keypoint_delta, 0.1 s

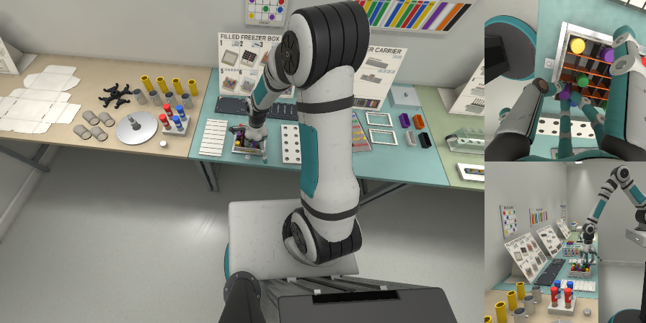R 56 781 493, 0 100 1, 73 -1 68, 16, tips 0 -16 147, 101 -33 138, 9 13 147, -10 14 147, -106 -35 136. Base. Camera 855, 0 89 45, 100 0 0

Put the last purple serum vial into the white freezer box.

R500510500511500510489500490t500503499i500500500m498498499r501497499l499500499 B500500500
